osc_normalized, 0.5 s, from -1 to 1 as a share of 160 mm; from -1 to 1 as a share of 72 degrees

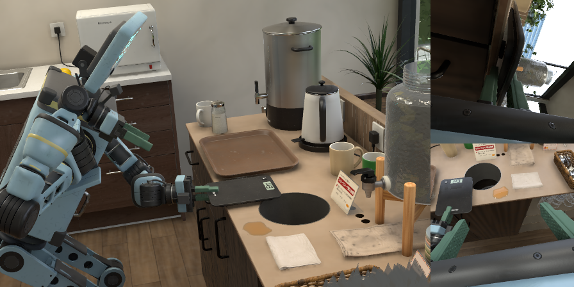R 277 -428 1144, 80 -10 -59, -1 -99 15, 110. L 484 -205 861, 96 -29 0, -1 0 100, 14. Camera 216 -1880 1665, 16 92 -35, 98 -19 -8

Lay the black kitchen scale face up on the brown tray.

[0.000, 0.000, 0.000, 0.000, 0.000, 0.000, -1.00, 0.024, 0.055, 0.518, 0.005, 0.006, 0.001, 1.00]
